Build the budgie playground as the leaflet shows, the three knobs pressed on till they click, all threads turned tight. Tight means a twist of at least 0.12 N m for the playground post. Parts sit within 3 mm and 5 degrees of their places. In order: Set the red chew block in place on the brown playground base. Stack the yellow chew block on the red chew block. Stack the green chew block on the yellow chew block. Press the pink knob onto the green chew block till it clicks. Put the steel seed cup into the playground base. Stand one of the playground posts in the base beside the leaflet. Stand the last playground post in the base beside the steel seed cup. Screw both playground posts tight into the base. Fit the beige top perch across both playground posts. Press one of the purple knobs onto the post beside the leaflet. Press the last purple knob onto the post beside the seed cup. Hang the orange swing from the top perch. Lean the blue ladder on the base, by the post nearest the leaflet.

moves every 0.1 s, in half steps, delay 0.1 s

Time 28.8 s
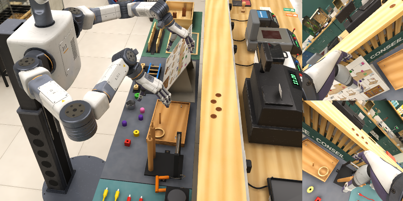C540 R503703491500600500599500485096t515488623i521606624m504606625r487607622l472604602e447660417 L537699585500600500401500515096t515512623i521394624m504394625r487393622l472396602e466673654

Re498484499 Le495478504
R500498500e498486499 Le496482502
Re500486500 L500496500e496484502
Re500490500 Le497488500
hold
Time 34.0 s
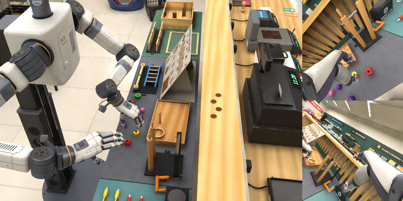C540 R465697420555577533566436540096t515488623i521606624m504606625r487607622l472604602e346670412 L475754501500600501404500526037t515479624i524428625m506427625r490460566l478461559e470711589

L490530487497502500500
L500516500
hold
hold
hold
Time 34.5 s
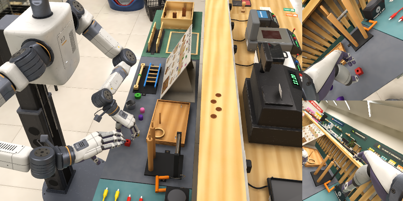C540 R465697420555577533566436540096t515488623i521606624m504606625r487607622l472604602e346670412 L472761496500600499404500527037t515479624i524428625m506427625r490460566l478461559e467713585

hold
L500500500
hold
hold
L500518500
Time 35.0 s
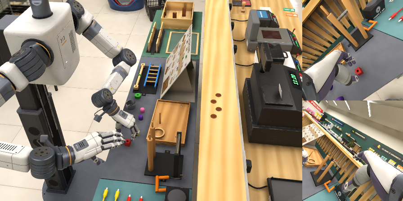C540 R465697420555577533566436540096t515488623i521606624m504606625r487607622l472604602e346670412 L472761496500600499404500527037t515479624i524428625m506427625r490460566l478461559e467714585

L498536499503500500500
L497544500
L498538499t500494500i500506500m500506500
L500524500t500488500i500512500m500512500
Lt500491500i500509500m500509500
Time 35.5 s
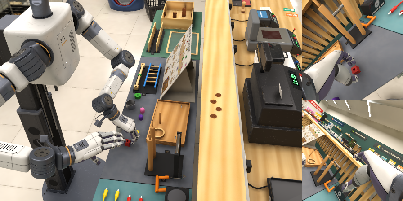C540 R465697420555577533566436540096t515488623i521606624m504606625r487607622l472604602e346670412 L471769496500600501404500527031t515477624i524430625m506430625r490460566l478461559e464716585

Lt500494499i499503499m500503499
Lt501488496i499504498m500504497r500500498l501499498
Lt502480493i498508497m500508496r500500497
L500498500r500500497l501499497
L500484500t501483495i499510497m500509497r500500497e508492499
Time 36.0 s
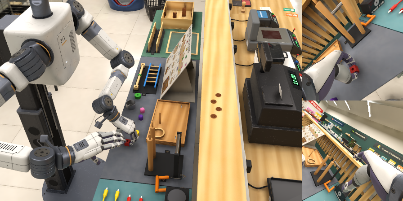C540 R465697420555577533566436540096t515488623i521606624m504606625r487607622l472604602e346670412 L471770496500600501404500527019t516470624i524435625m506435625r490460564l479460558e464716585

L503468502r500500497l500500498e514488501
L518448513500498500500r500500497l500500498e523482512
L535434526r500500497l500500498e531476526
L557426545500496500500e538466543
L571426555500496500500r500499497l500499498
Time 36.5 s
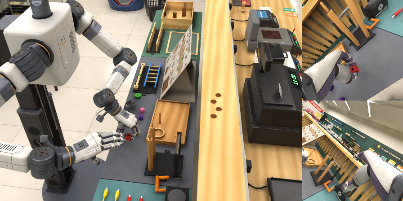C540 R465697420555577533566436540096t515488623i521606624m504606625r487607622l472604602e346670412 L475760499500600501404500526019t515470624i524436625m507435625r491460560l479460554e468712587

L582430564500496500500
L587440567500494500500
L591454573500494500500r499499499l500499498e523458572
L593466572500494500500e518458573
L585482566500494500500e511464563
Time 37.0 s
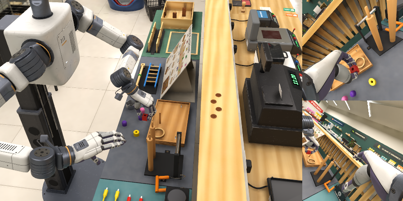C540 R465697420555577533566436540096t515488623i521606624m504606625r487607622l472604602e346670412 L495744515500600500402500522019t515470624i524436625m507435625r490459557l478459552e476702604

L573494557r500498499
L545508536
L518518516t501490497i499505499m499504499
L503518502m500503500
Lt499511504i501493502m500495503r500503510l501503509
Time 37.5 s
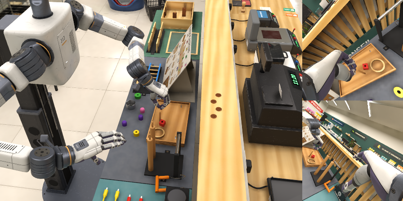C540 R465697420555577533566436540096t515488623i521606624m504606625r487607622l472604602e346670412 L510743527500600500402500520000t516454620i523444623m506444622r490457556l478458551e477697615

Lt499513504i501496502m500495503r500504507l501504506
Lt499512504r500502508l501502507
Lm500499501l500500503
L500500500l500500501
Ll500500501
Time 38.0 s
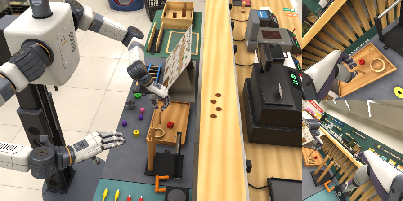C540 R465697420555577533566436540096t515488623i521606624m504606625r487607622l472604602e346670412 L510744527500600500402500520012t515466624i524440625m506440625r490460565l479461559e477698615

Lt500505500i500495500m500495500
Lt500512500i500487500m500487500
Lm500488500
hold
hold
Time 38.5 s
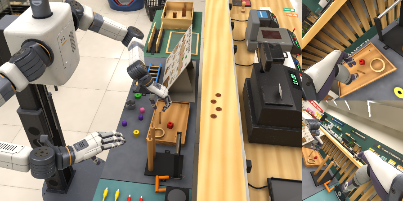C540 R465697420555577533566436540096t515488623i521606624m504606625r487607622l472604602e346670412 L510744527500600500402500520032t515476624i524430625m506429625r490460566l479461560e477698615

hold
hold
hold
L503498500500510500500
L504498498500520500500
L508496496500534500500
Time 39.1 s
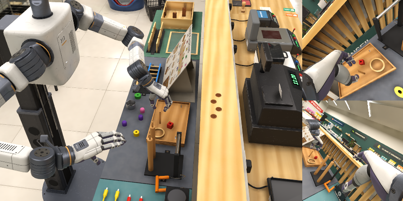C540 R465697420555577533566436540096t515488623i521606624m504606625r487607622l472604602e346670412 L511744526500600500403500524037t515479624i524427625m506427625r490460566l479461560e477697615

L509496494500544500500
L512494494500554500500
L515496494500558500500
L515496494499560502500e512460524
L513498492499562502500e515458516
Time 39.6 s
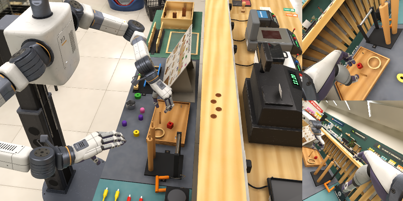C540 R465697420555577533566436540096t515488623i521606624m504606625r487607622l472604602e346670412 L513743525500600501422500562037t515479624i524427625m506427625r490460566l479461560e478692621

L513500492500562500500e516460509
L515502494498562499500
L516502492498560499500
L513506492500562500500
L512510491500562500500
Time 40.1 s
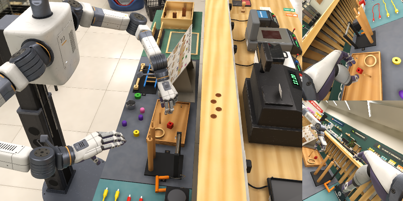C540 R465697420555577533566436540096t515488623i521606624m504606625r487607622l472604602e346669412 L517743523500600500465500594037t515479624i524427625m506427625r490460566l479461560e482682623

L513514492499562502500
L513518492499562502500
L513522492500562500500
L513524492500562500500
L512526491500562500500
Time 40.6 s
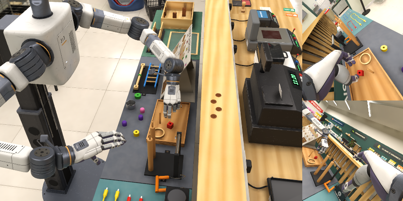C540 R465697420555577533566436540096t515488623i521606624m504606625r487607622l472604602e346669412 L521748521500600500518500598037t515479624i524427625m506427625r490460566l479461560e485683613

L510528493500556500500
L509530494500548500500
L508530496501532498500
L504526498500518497500
L502516501
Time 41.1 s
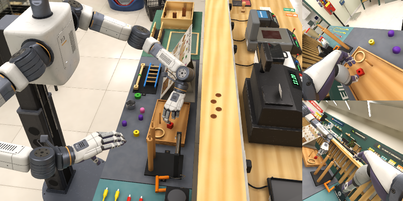C540 R465697420555577533566436540096t515488623i521606624m504606625r487607622l472604602e346669412 L523755519500600500555500583037t515479624i524427625m506427625r490460566l479461560e486687596

L500506500500502500500
hold
hold
hold
hold
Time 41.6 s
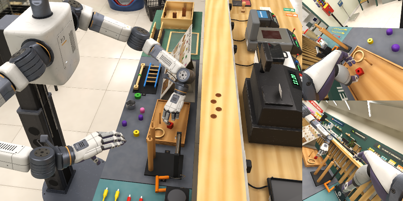C540 R465697420555577533566436540096t515488623i521606624m504606625r487607622l472604602e346669412 L523756519500600500557500582037t515479624i524427625m506427625r490460566l479461560e486688594

hold
L500518503
L500536503
L500544503
L500538500500498500500t500493500i500505500m500506500
L500524500t500488500i500511500m500512500
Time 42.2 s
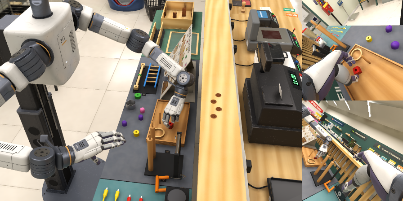C540 R465697420555577533566436540096t515488623i521606624m504606625r487607622l472604602e346670412 L523762520500600500557500582037t515479624i524427625m506427625r490460566l479461560e485690591

Li500511500m500512500
Lt500498499i500501500m500501499
Lt501492497i499501499m500502498r500499499l500499499
Lt502483495i499504498m500505497r500500497l501500497
L500498500t502481494i499508498m500508497
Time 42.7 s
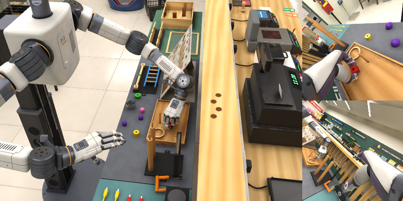C540 R465697420555577533566436540096t515488623i521606624m504606625r487607622l472604602e346669412 L523765520500600500556500583022t515471624i524434625m506435625r490460566l479461559e484692590

L500486500t501484495m500509497r500500497l501500497
L499468502t501483495i499510498m499510497r500500497l501500497e509482522
L492440504500492500500i499510497m499510496e513472550
L483420510500484500500r500500497l500500498e511466576
L468406519500470500500
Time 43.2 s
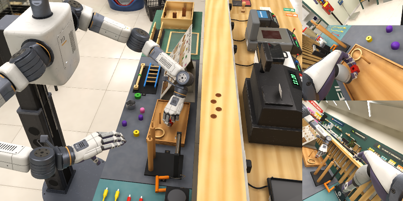C540 R465697420555577533566436540096t515488623i521606624m504606625r487607622l472604602e346670412 L523759520500600500554500584019t515469624i524435625m506435625r490460561l480461555e486689595

L458408526500460500500t502482494i499508498m500509497r500499497l500499498
L452438527500456500500
L456474522499460502500
L468506513499474502500r499499499l500499499
L484520505499486502500
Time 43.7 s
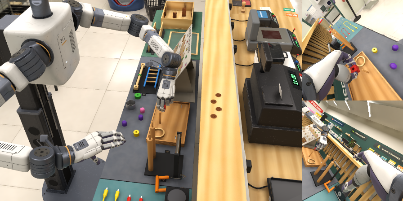C540 R465697420555577533566436540096t515488623i521606624m504606625r487607622l472604602e346670412 L513741526501600500525499597019t515469624i524435625m507435625r491459558l479460552e484681619

L494516501
Lr500499499l500499499
hold
L500500500
hold
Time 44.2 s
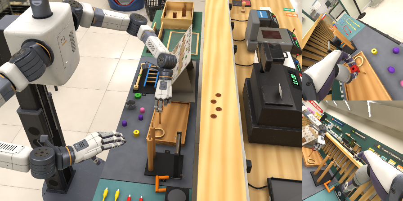C540 R465697420555577533566436540096t515488623i521606624m504606625r487607622l472604602e346670412 L511744527500600500519500598019t515469624i524435625m507435625r490458556l478459551e482683622

hold
L500502500500500503500
L502506501499500504500
L502510501499502504500
L500510500499502504500
L501510498
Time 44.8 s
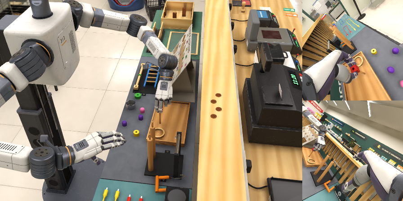C540 R465697420555577533566436540096t515488623i521606624m504606625r487607622l472604602e346670412 L511745527497600499520501598019t515469624i524435625m507435625r490458556l478458551e482684621

L501510498
L500510500e502498497
L499510502
L500508500
L500508500
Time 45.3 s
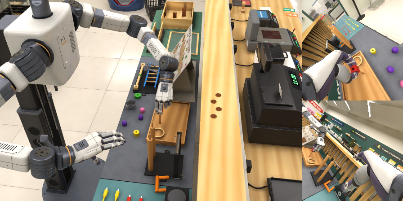C540 R465697420555577533566436540096t515488623i521606624m504606625r487607622l472604602e346670412 L511747527497600499520501598019t515469624i524435625m507435625r490458556l478458551e482684620

hold
hold
hold
L500518500
L500540500
